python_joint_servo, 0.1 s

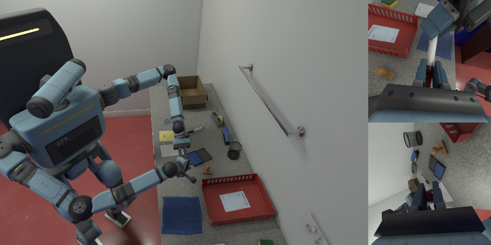R joints 69 -9 -76 62 -93 43 57, 620 301 202, 6 82 -57, 4 -57 -82, 16. L joints 103 75 -129 118 -126 5 27, 557 349 180, 65 -58 -48, -67 -74 0, 17. Torso joints 415. Camera 1023 -359 1179, -42 62 -66, 81 59 4
right.servo_j([1.205, -0.153, -1.325, 1.077, -1.623, 0.751, 0.992])
right.gripper.move(0.016)
left.servo_j([1.796, 1.315, -2.254, 2.066, -2.207, 0.079, 0.475])
left.gripper.move(0.017)
torso.move(0.415)

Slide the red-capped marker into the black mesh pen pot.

right.servo_j([1.205, -0.154, -1.325, 1.077, -1.622, 0.751, 0.991])
right.gripper.move(0.000)
left.servo_j([1.779, 1.319, -2.239, 2.064, -2.214, 0.071, 0.479])
left.gripper.move(0.057)
